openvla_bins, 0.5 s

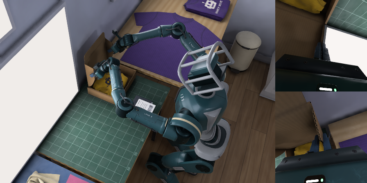R -179 -274 1942, -59 17 79, 52 -67 54, 14. L -276 -102 1802, -66 27 70, -32 74 -60, 3. Base. Camera 1579, 6 -61 -79

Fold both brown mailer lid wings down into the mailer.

142 138 129 141 105 146 31 142 136 129 140 106 148 7 128 128 128
